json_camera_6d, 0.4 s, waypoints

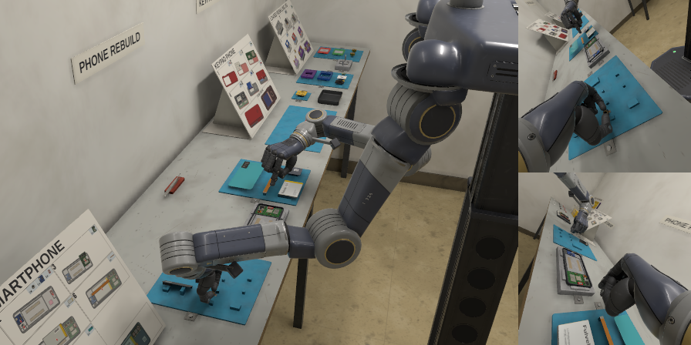R 40 26 1517, -40 91 8, -58 -18 -80, 0, tips 21 44 80, 17 48 124, 6 43 74, -10 41 66, -22 39 60. L -106 271 1183, -1 85 53, -28 50 -82, 1, tips 17 -34 107, 18 -56 108, 6 -43 70, -10 -41 62, -21 -40 57. Base. Camera 849, 2 -87 -49
{"right": {"position": [0.040, 0.026, 1.517], "rotation": [0.716, 0.363, -0.597, -0.575, -0.179, -0.798], "gripper": 0.000, "thumb": [0.021, 0.044, 0.080], "index": [0.017, 0.048, 0.124], "middle": [0.006, 0.043, 0.074], "ring": [-0.010, 0.041, 0.066], "little": [-0.022, 0.039, 0.060]}, "left": {"position": [-0.106, 0.271, 1.183], "rotation": [0.960, 0.157, -0.231, -0.279, 0.502, -0.819], "gripper": 0.001, "thumb": [0.017, -0.034, 0.107], "index": [0.018, -0.056, 0.108], "middle": [0.006, -0.043, 0.070], "ring": [-0.010, -0.041, 0.062], "little": [-0.021, -0.040, 0.057]}, "base": [0.000, 0.000, 0.000]}

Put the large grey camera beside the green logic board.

{"right": {"position": [0.086, -0.023, 1.579], "rotation": [0.718, 0.361, -0.595, -0.484, -0.355, -0.800], "gripper": 0.000, "thumb": [0.021, 0.044, 0.081], "index": [0.017, 0.047, 0.125], "middle": [0.006, 0.043, 0.074], "ring": [-0.010, 0.040, 0.067], "little": [-0.022, 0.039, 0.059]}, "left": {"position": [-0.083, 0.219, 1.238], "rotation": [0.960, 0.156, -0.233, -0.280, 0.502, -0.818], "gripper": 0.000, "thumb": [0.017, -0.036, 0.106], "index": [0.018, -0.054, 0.107], "middle": [0.006, -0.043, 0.070], "ring": [-0.010, -0.041, 0.062], "little": [-0.021, -0.040, 0.056]}, "base": [0.000, 0.000, 0.000]}
